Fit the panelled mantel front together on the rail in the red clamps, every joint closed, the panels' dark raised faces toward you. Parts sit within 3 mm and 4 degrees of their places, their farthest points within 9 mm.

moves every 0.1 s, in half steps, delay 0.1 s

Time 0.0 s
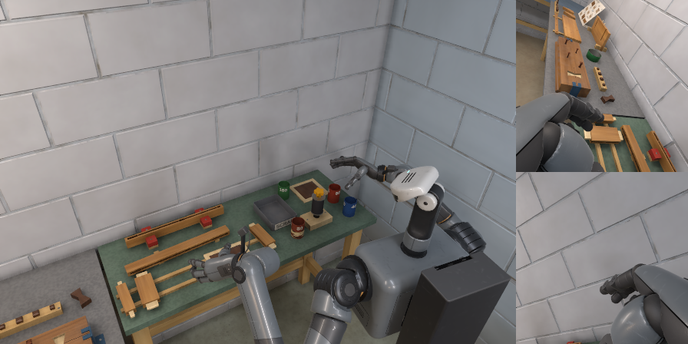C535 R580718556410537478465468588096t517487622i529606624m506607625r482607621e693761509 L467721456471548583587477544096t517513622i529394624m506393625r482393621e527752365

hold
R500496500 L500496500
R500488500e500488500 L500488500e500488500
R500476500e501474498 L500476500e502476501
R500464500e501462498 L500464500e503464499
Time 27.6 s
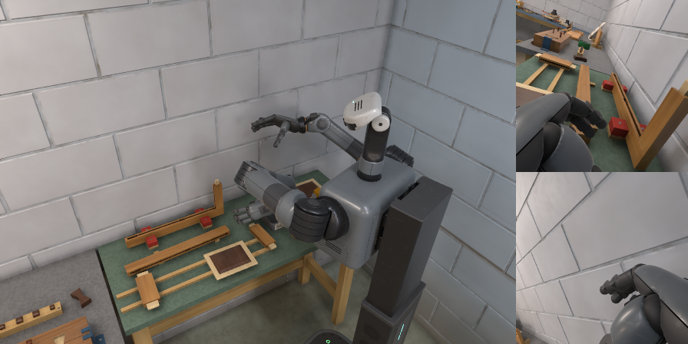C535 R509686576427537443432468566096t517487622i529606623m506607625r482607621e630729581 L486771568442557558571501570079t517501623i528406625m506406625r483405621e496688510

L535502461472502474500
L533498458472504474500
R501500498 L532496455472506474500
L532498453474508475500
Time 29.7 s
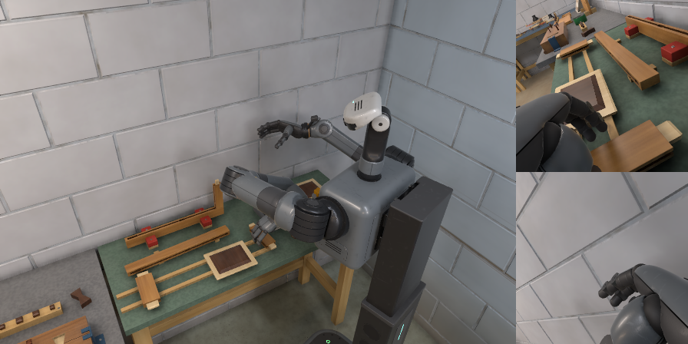C535 R514699591421529446440486579090t517494624i528599625m506600625r483599621e638734574 L506783543486597520582500557064t517494623i527412625m506413625r484411621e485687501

R530568569471520496500i500501500 L497518501t500495500i500505500m500505500r500505500
R523552550478514496500 L500510500t500496500i500505500m500505500r500505500
R517536534486510498500 Lt500496500i500505500m500505500r500505500
R509518515 Lt500496500i500505500m500505500r500505500
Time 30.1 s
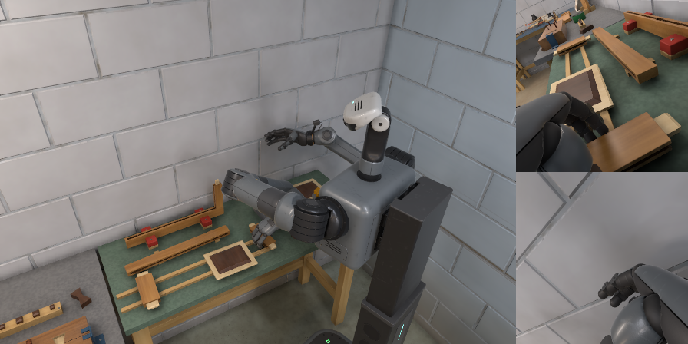C535 R520713605415520452451505587087t517495624i528599625m506599625r483599621e642738567 L506787543486597520582501557052t517488623i527418625m506420625r484417621e485689502

R503506503498502499500 Lt500496500i500505500m500505500r500505500
Lt500496500i500505500m500505500r500505500
R498498499 Lt500496500i500505500m500505500r500505500
Lt500501500i500505500m500500499r500505500
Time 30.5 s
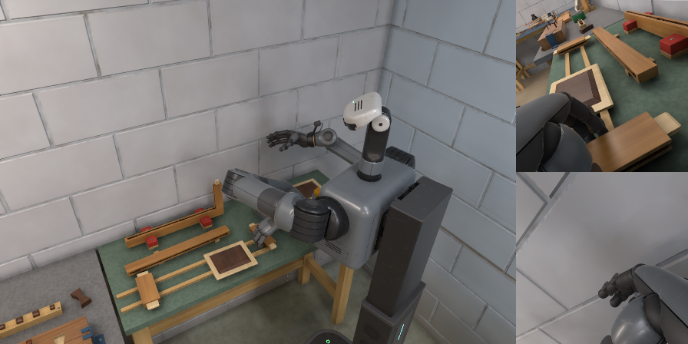C535 R521715608414520453454508588088t517495624i528599625m506599625r483599621e643738566 L506787543486597520582500557043t517484624i526425625m506425625r485424621e485689502

Lt500494499i500504499m500502499r501507500
R502500501 Lt502476495i499511497m500507498r500505500
L500498500t503461488i499519495m500511497r500505499
L500490500t504457485i498521494m500512497r501507498
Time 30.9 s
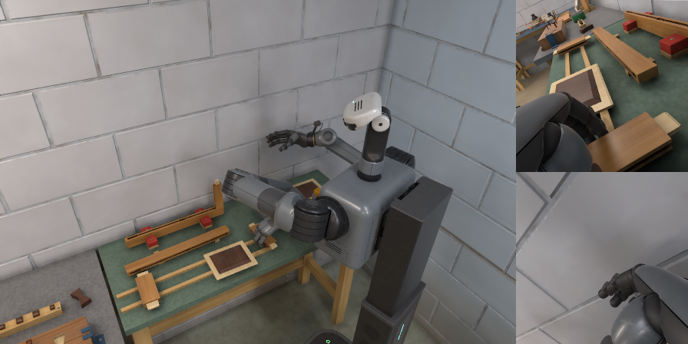C535 R521715608414520453454508588088t517495624i528599625m506599625r483599621e643738566 L506787543486597520582500557039t517484623i526428624m506427624r485428622e485689502

L500478500t504457485i498523493m500513496
L500466500t504458485
L500458500
L500462500
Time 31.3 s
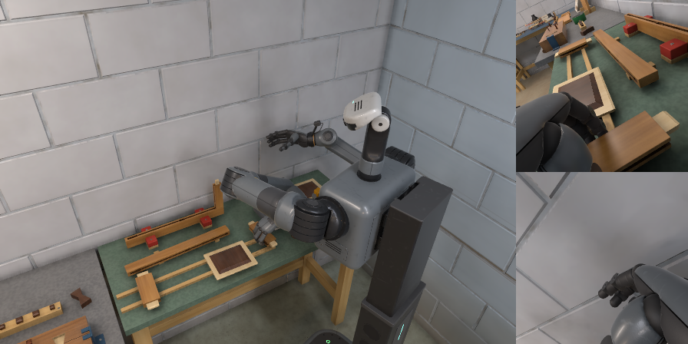C535 R521715608414520453454508588088t517495624i528599625m506599625r483599621e643738566 L506783543486597520582500557037t517482623i526428624m506427624r485428621e484686501

L500474500
L500486500
hold
hold
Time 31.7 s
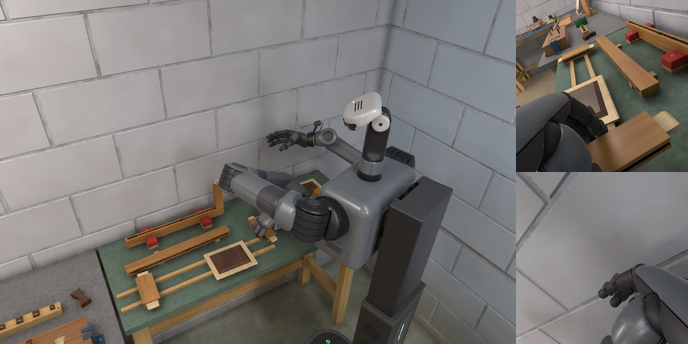C535 R521715608414520453454508588088t517495624i528599625m506599625r483599621e643738566 L506777543486597520582500557037t517482623i526428624m506427624r485428621e483683500

hold
hold
hold
L500502500
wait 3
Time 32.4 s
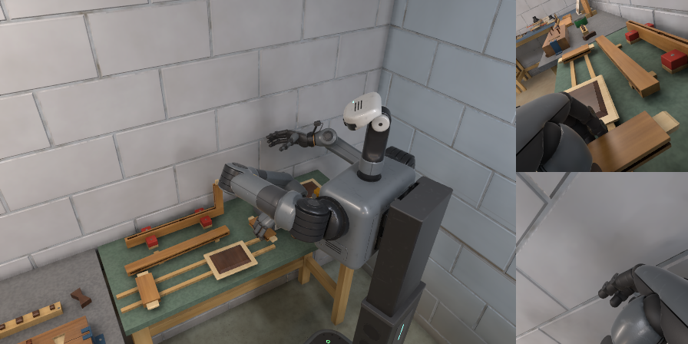C535 R521715608414520453454508588088t517495624i528599625m506599625r483599621e643738566 L506777544486597520582500557037t517482623i526428624m506427624r485428621e483683501

R504502502494502504500 L505494509503496495500
R511504505488506508500 L511490520506492487500
R518506508481508513500 L518486533509486480500
R522508510474510519500 L524480544514482475500
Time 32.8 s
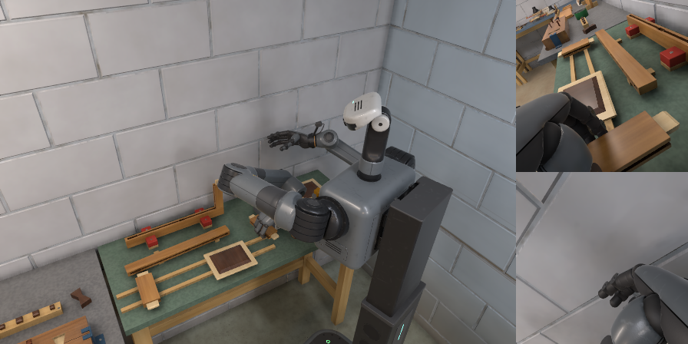C535 R522716609412514454456511589088t517495624i528599625m506599625r483599621e643739564 L508776547491597522579494561037t517482623i526428624m506427624r485428621e483683500

R525512514470512522500 L525476551514478474500
R526512514470512522500 L525476551515478472500
R528512515468514521500 L523476550516478470500
R526510514468514521500 L519474549516478470500
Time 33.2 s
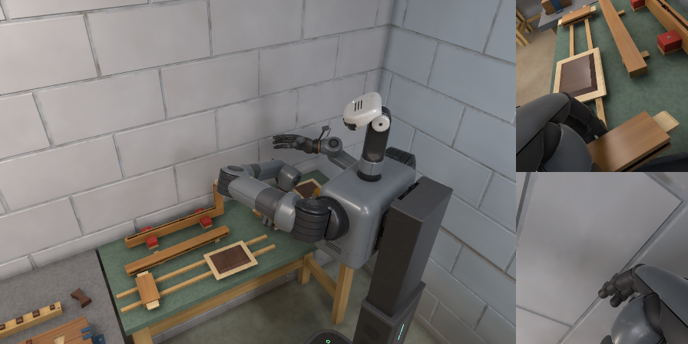C535 R528717612408490462461524589088t517495624i528599625m506599625r483599621e644745555 L514771558506595532565472571037t517482623i526428624m506427624r485428621e481684498

R526510514470512522500 L516472547516478470500
R525510514470512522500 L513474543516478470500
R525510514468512521500 L509472542515480472500
R526510514468512521500 L508472541515480472500
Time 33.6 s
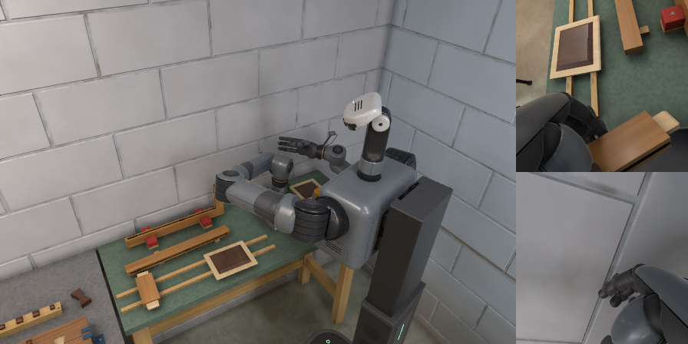C535 R534719616408469476465538585088t517495624i528599625m506599625r483599621e642749544 L518766568520587545544451575037t517482623i526428624m506427624r485428621e479687496

R528510515469514519500 L506470540518478471500
R526510514469514519500 L501470540518478471500
R527510517468514521500 L500470539517478473500
R527510517468512521500 L497470536517478473500
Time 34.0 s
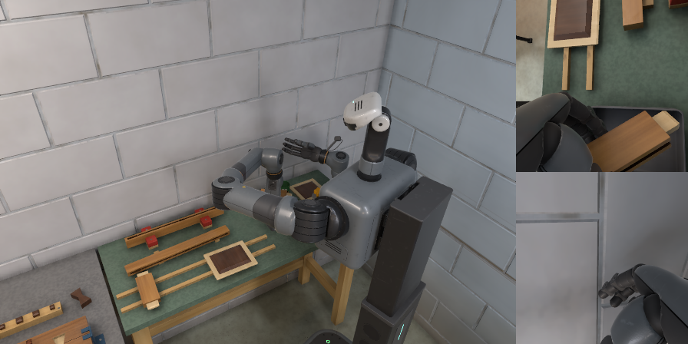C535 R540721620412452495466553578088t517495624i528599625m506599625r483599621e641752536 L519759578529576559520435574037t517482623i526428624m506427624r485428621e477690492

R527510517469512519500 L493468534518478471500
R526510516467512518500 L489468533518478471500
R526512516467514520500 L485468533517478473500
R527514517467514520500 L483466532519478473500
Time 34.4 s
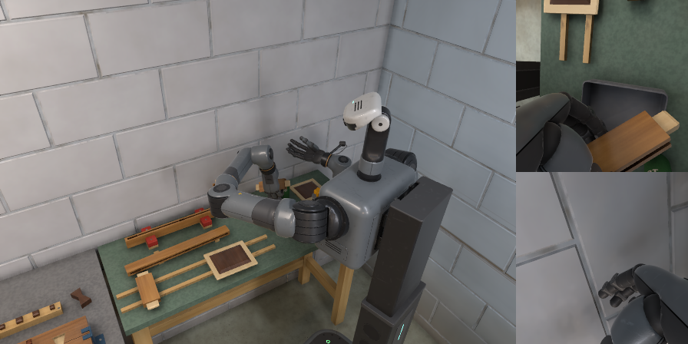C535 R546722624421441516465565567088t517495624i528599625m506599625r483599621e642753531 L518752586533561572493425566037t517482623i526428624m506427624r485428621e475694488

R526516516469512519500 L480468528519478473500
R526516516469512519500 L479468528518476475500
R526516516467512518500 L473466525518476475500
R526518516467512518500 L472466522519476473500
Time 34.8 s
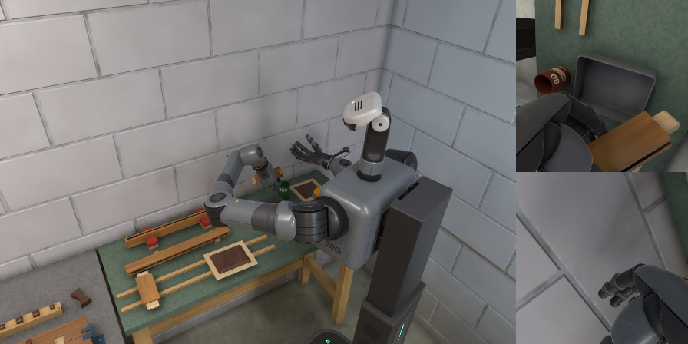C535 R552726629432437538460574554088t517495624i528599625m506599625r483599621e644752528 L513744593529544585468421552037t517482623i526428624m506427624r485428621e473699483

R527520517467512518500 L470468522519476473500
R526522516466512517500 L467468520518476475500
R524522515466512515500 L464468516518476475500
R523522517468512516500 L463468514518474475500
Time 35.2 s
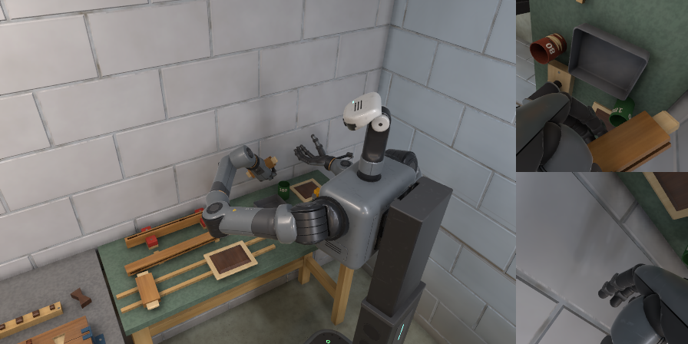C535 R558730633445441559454580539088t517495624i528599625m506599625r483599621e653747532 L506736598520527594445424534037t517482623i526428624m506427624r485428621e472704477

R521522516466512515500 L460470510518474475500
R520522514465514515500 L457470507518476475500
R517522512465514515500 L453472502518476475500
R514522513466512513500 L451472497518476475500
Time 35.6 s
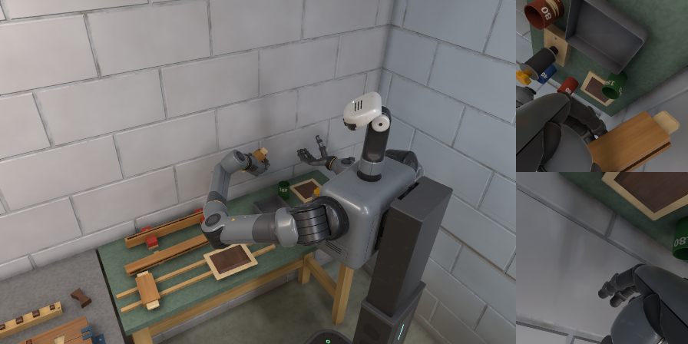C535 R563736637458452577448582523088t517495624i528599625m506599625r483599621e662739541 L497729600506512599427433512037t517482623i526428624m506427624r485428621e472710471

R512520512465512510500 L447476491517474473500
R510522511463514509500 L445480486515474472500
R507520508465514510500 L437486480513476473500
R506520507463514509500 L428490474511476472500
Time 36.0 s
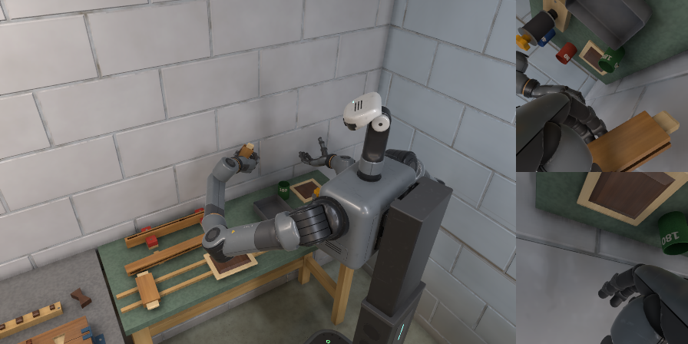C535 R566741640470471591442581506088t517495624i528599625m506599625r483599621e666732549 L485724598488502599414449491037t517482623i526428624m506427624r485428621e473716464

R504520506464514507500 L417500471509476471500
R500520504464514506500 L406510466506476472500
R498520504464514506500 L404520460503476475500
R497518501463514505500 L404528456499478478500
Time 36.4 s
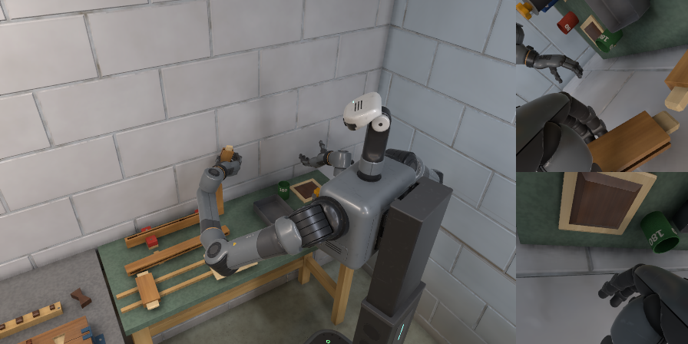C535 R567746641480495598438578491088t517495624i528599625m506599625r483599621e666727557 L465724591471501596409469473037t517482623i526428624m506427624r485428621e476723456

R495518497463514505500 L409536449497482479500
R493520497463514503500 L412542446496484480500
R491520496463514503500 L418548445493484481500
R490518493462516502500 L419550441492484483500
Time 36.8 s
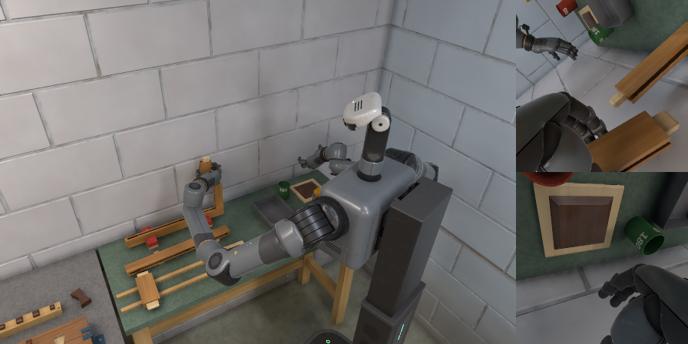C535 R566752641490522597434572478088t517495624i528599625m506599625r483599621e664724564 L445733580459509591410482461037t517482623i526428624m506427624r485428621e477726449

R489518491462516502500 L421550437492486483500
R489518491462514502500 L425552437495486482500
R489516491462514500500 L434552443494488484500
R489514491462514500500 L445550453495490487500
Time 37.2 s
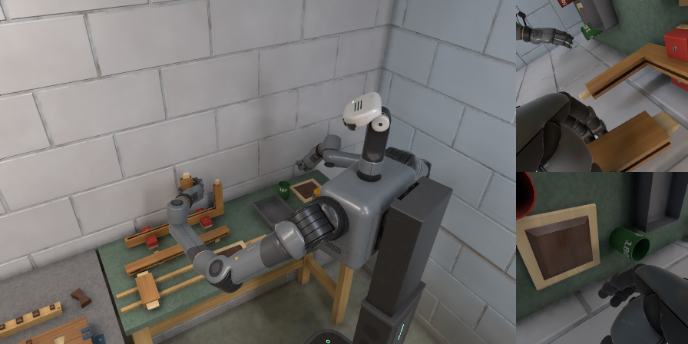C535 R564757639500548588430562466088t517495624i528599625m506599625r483599621e658723570 L428744567452519586412492453037t517482623i526428624m506427624r485428621e478727444

R487514490462514500500 L462540467497492492500
R487514490462514500500 L481534480498494495500
R486514487462512500500 L491518491t503458485i498522494m500514496r500508498
R489512486463512499500
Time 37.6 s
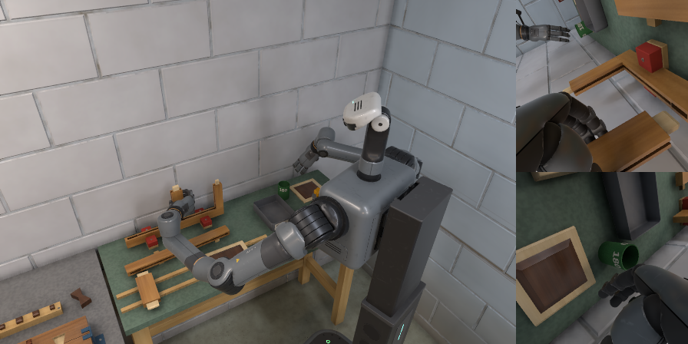C535 R561761636509570571426552458088t517495624i528599625m506599625r483599621e651723575 L421753560449524583414496448037t517482623i526428624m506427624r485428621e479728443

R489510486463512499500
R487510485463514499500
R487510485463514499500
R487510485463512499500 L501500498
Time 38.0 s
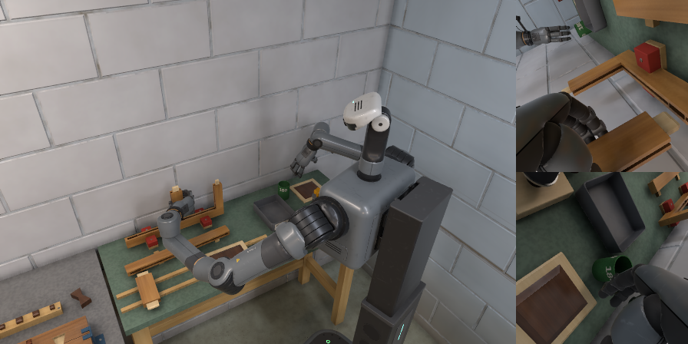C535 R558764632515587547422540452088t517495624i528599625m506599625r483599621e644724579 L421753560449524583414496448037t517482623i526428625m506428624r485428621e479728443

R488508483463512499500
R488508483463512499500
R490506484463512499500 L500498500
R489506486466510498500
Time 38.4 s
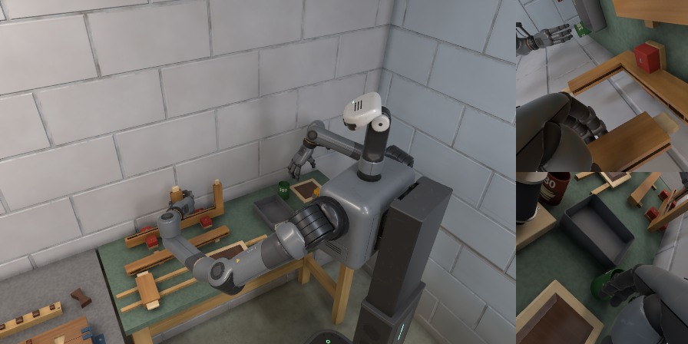C535 R556766627519596520418527450088t517495624i528599625m506599625r483599621e636725582 L421753560449524583415496448037t517482623i526428625m506428624r485428621e479728443

R493504490475508497500
R495502491483506499500
R498500495491504500500 L502498501
hold
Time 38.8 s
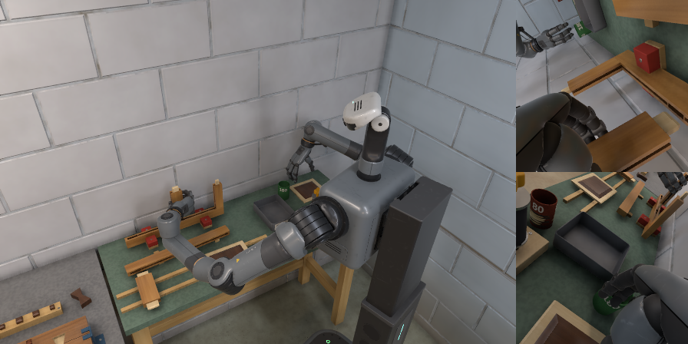C535 R554767624521598502415519450088t517495624i528599625m506599625r483599621e630726583 L421753560449524583415496448037t517482623i526428625m506428624r485428621e479728443

hold
hold
L504504506500504500500
L509508513500506500500
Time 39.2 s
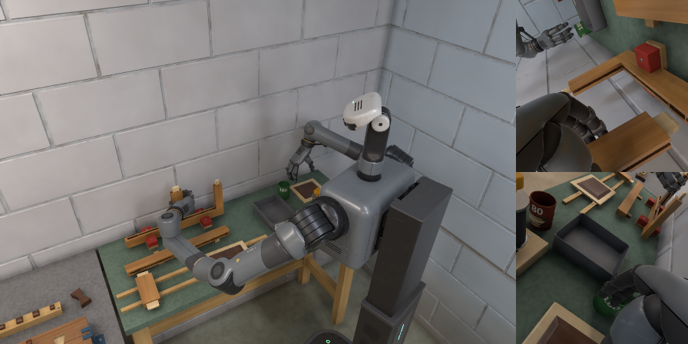C535 R554767624521598502415519451088t517495624i528599625m506599625r483599621e630726583 L421753560449524583414496449037t517482623i526428625m506428624r485428621e479728443

L508506510
hold
hold
hold
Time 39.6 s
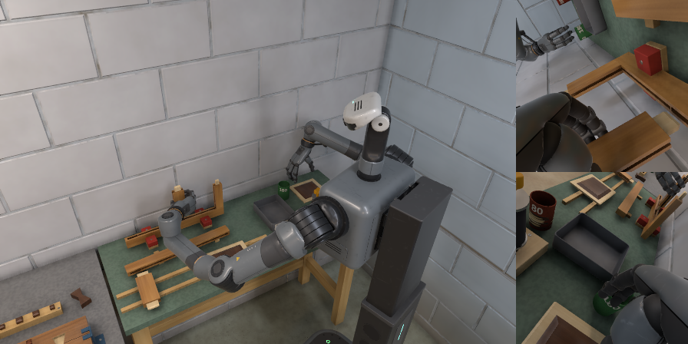C535 R554767624521598502415519451088t517495624i528599625m506599625r483599621e630726583 L422754562451524584413496451037t517482623i526428625m506428624r485428621e479729445

L499502497503500499500
L497506497
L499510497
L501512498
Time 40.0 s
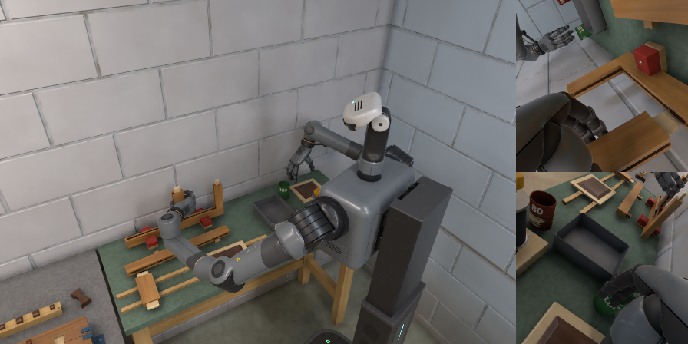C535 R554767624521598502415519451088t517495624i528599625m506599625r483599621e630726583 L422755562451523584413497451037t517482623i526428625m506428624r485428621e480729445

L502516501
L502516501
L500516500
L501518498
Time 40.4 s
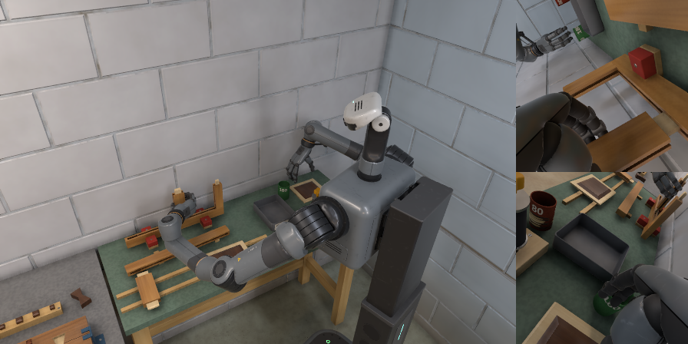C535 R554767624521598502415519451088t517495624i528599625m506599625r483599621e630726583 L422757562451523584413497451037t516482623i526428625m506427624r485428621e481730446

L498516499
L497514497
hold
hold
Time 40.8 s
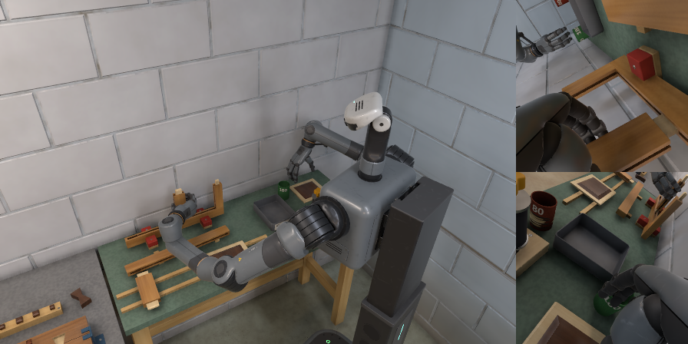C535 R555767624521598502415519451088t517495624i528599625m506599625r483599621e630726583 L423758562452522585413497451037t515482623i526428625m506427624r485427621e481731447

L496520498
L495526497496500498500t506458485m500514495r500508497
L495532497
L495538497497498497500
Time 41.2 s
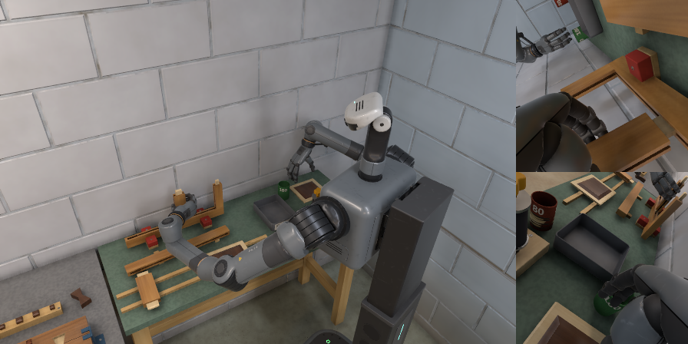C535 R555767624521598502415519451088t517495624i528599625m506599625r483599621e630726583 L422759562452523585413498451037t515482623i526428625m506427624r485427621e481731448

L495538497t508458485r500507498
L495536497
L496528498496498498500
Lt506458485i498523493m500513496r500505499
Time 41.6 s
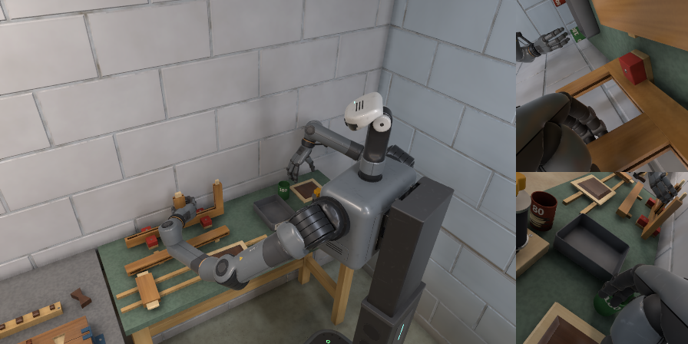C535 R555767624521598502415519451088t517495624i528599625m506599625r483599621e630726583 L422762562452522585413499450037t514482623i526429625m506427624r485427621e482732450

hold
hold
hold
L498522499496500500500
hold
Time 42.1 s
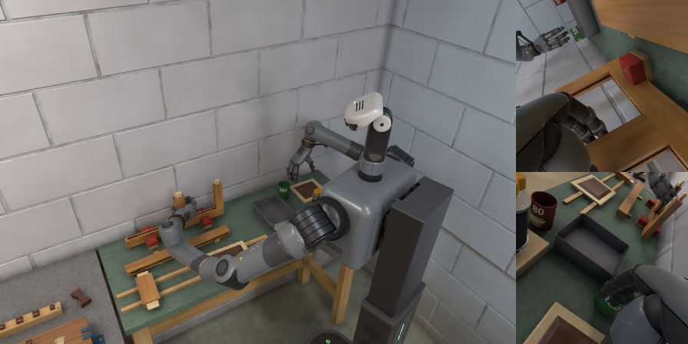C535 R555767624521598502415519451088t517495624i528599625m506599625r483599621e630726583 L422763562451523584413499450037t512482623i526429625m506427624r485427621e482732450

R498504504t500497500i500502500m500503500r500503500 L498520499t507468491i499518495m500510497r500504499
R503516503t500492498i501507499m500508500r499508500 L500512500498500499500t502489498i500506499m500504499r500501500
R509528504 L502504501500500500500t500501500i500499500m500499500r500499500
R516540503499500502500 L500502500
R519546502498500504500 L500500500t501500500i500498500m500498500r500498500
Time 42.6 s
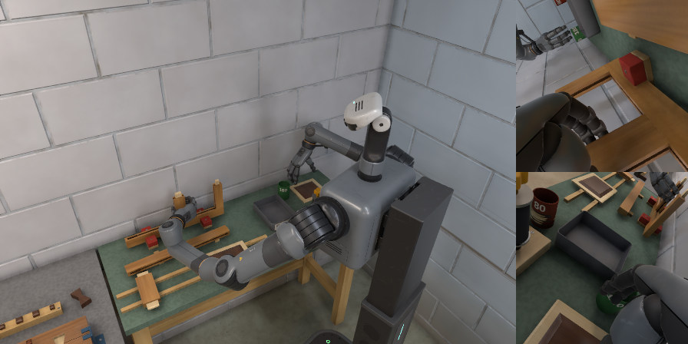C535 R556770624521598502415519451096t517489622i529605624m506606625r482606621e631726583 L422763562451523584413500450040t512484623i526428625m506427624r485426621e482732449

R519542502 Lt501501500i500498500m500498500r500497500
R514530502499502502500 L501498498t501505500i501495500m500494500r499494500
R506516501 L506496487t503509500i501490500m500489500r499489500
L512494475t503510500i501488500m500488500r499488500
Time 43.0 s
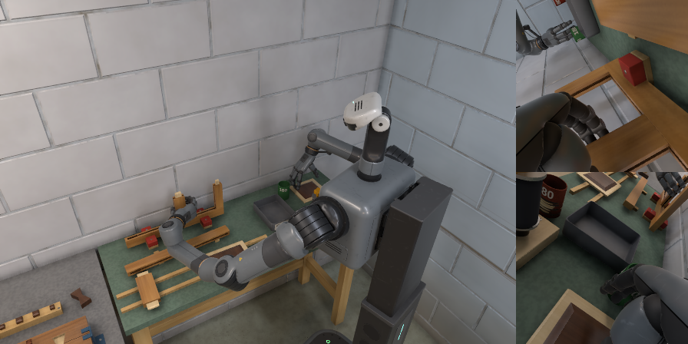C535 R559778625519598501414517451096t517487622i529606623m506607625r482607621e633729580 L422763562451523584413499450046t513487623i526424625m506423625r485423621e482732449

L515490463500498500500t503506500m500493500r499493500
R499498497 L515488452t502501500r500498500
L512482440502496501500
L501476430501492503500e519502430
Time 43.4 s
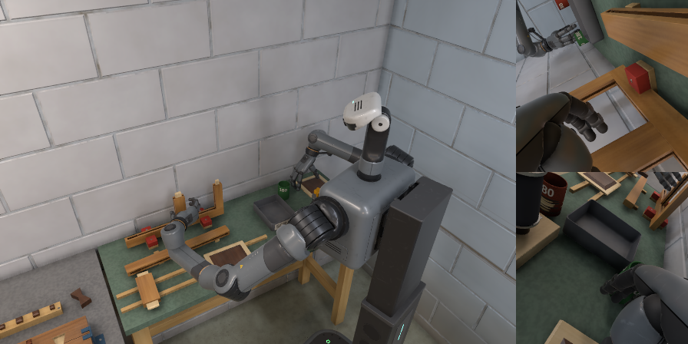C535 R560779625519598501414517451096t517487622i529606623m506607625r482607621e634729580 L425761555451523584414499449066t516495623i527413625m506412625r484412621e484733439

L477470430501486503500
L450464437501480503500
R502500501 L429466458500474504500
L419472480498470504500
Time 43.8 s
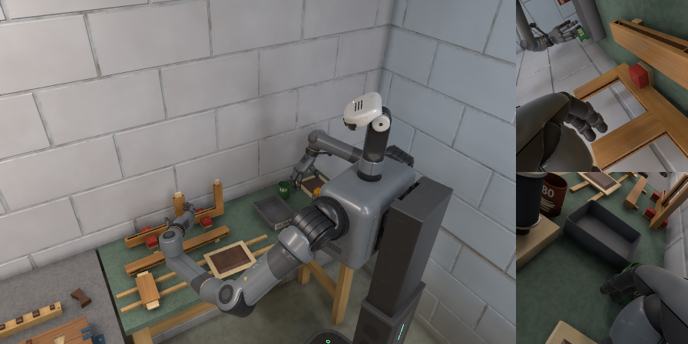C535 R560779625519598501414517451096t517487622i529606623m506607625r482607621e634729580 L421755540442522578419498441065t517494623i527413625m506412625r484412621e486732425

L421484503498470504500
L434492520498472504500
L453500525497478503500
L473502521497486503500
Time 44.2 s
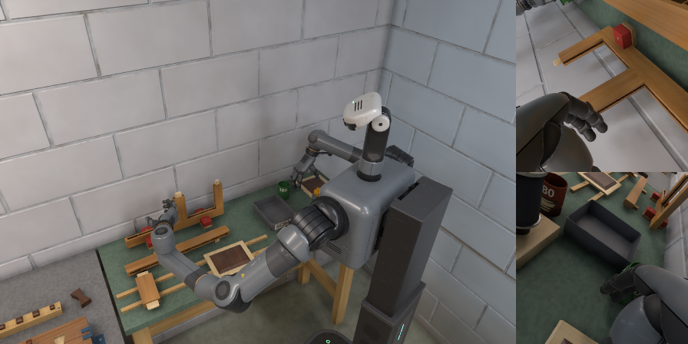C535 R560779625519598501414517451096t517487622i529606623m506607625r482607621e634729580 L404750539426521564434495425065t517494623i527413625m506412625r484412621e483730429

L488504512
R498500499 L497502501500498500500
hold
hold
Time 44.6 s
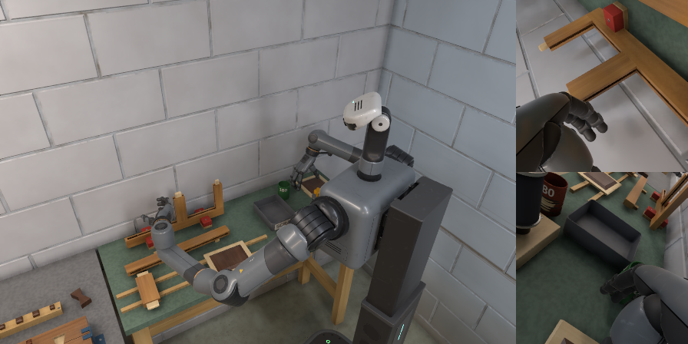C535 R560779625519598501414517451096t517487622i529606623m506607625r482607621e634729580 L400751542422521559439494421065t517494623i527413625m506412625r484412621e482730433

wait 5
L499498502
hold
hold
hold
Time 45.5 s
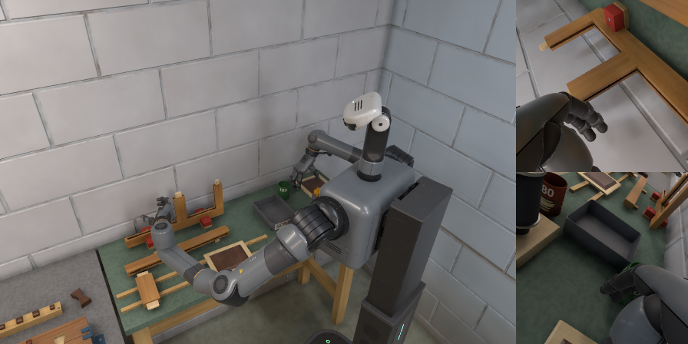C535 R559779625519598501414517451096t517487622i529606623m506607625r482607621e634729580 L399751542422521559439494421065t517494623i527413625m506412625r484412621e482730433

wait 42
R505502513
R506504529501500498500
R507508543
R508510550502500496500
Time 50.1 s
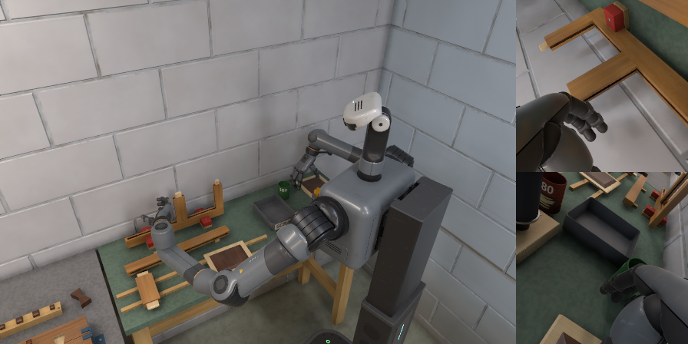C535 R560779628519598501414517451096t517487622i529606623m506607625r482607621e632728581 L400751542422521559439494421065t517494623i527413625m506412625r484412621e482730433

R507508543
R505504533
R503502517 L501500498
R502500505
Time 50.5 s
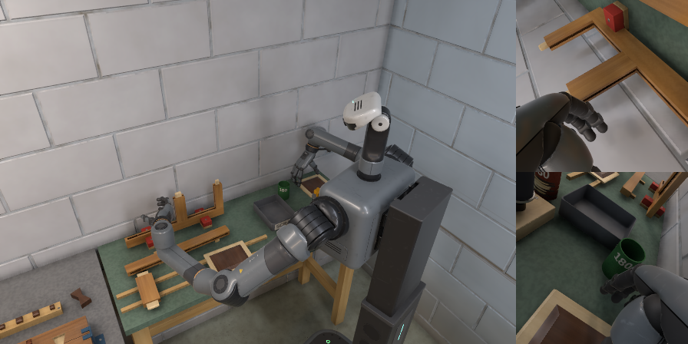C535 R562781637521598501415519451096t517487622i529606623m506607625r482607621e627725584 L399751542422521559439494421065t517494623i527413625m506412625r484412621e482730433

hold
hold
hold
hold
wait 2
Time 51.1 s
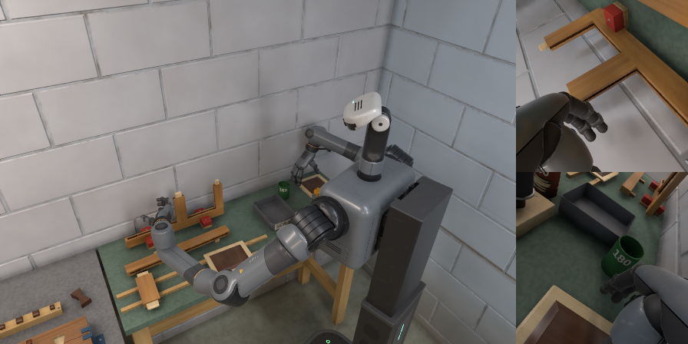C535 R562781637521598502415519452096t517487622i529606623m506607625r482607621e626725585 L400751542422521559439494421065t517494623i527413625m506412625r484412621e482730433

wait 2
R504514502
R505528503499500502500
R505534503
R507530503
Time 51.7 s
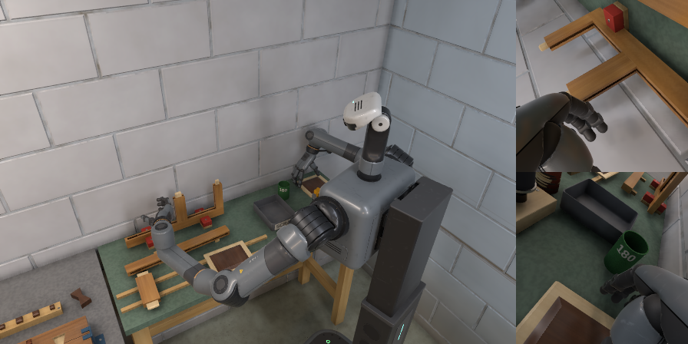C535 R563785638520598501414518452096t517487622i529606623m506607625r482607621e626726584 L400751542422521559439494421065t517494623i527413625m506412625r484412621e482730433

R517520506
R530512512
R540504514
R549504514
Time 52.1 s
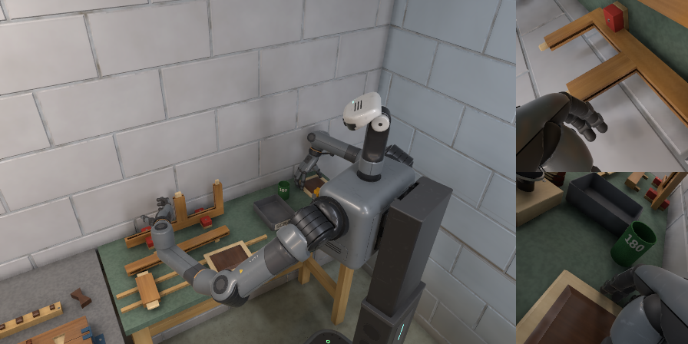C535 R567789639519598501414518451096t517487622i529606623m506609624r482607621e626726584 L399751541422521559439494421065t517494623i527413625m506412625r484412621e482730433

R553504513m500497501
R554504512 L501500503
R552504511m500496501
R552504511
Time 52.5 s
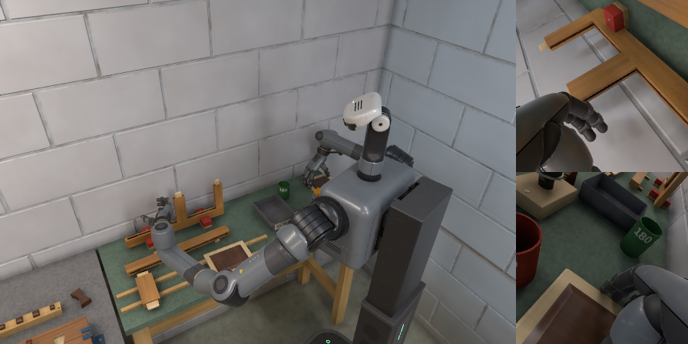C535 R577789642519598501414517452096t517487622i529606623m506609624r482607621e632725583 L400751542422521559439494421065t517494623i527413625m506412625r484412621e482730433

R548504511m500496501
R540502509m500496501
R522494504m500495501
R505482498
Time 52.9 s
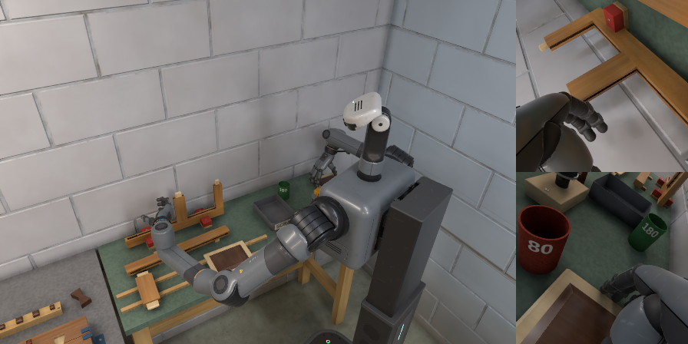C535 R586789644519598501414517452096t517487622i529606623m506607625r482607621e636724583 L400751542422521559439494421065t517494623i527413625m506412625r484412621e482730433

R495472496
R493470497m500502500 L499500497
R496482498
hold
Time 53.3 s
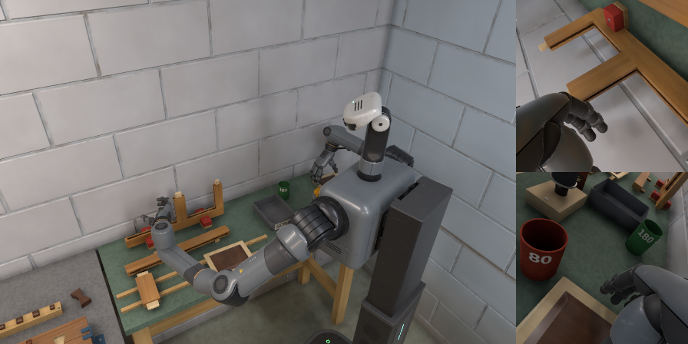C535 R585783643520598502414518452096t517487622i529606623m506605625r482607621e638723583 L400751542422521559439494421065t517494623i527413625m506412625r484412621e482730433

hold
hold
hold
hold
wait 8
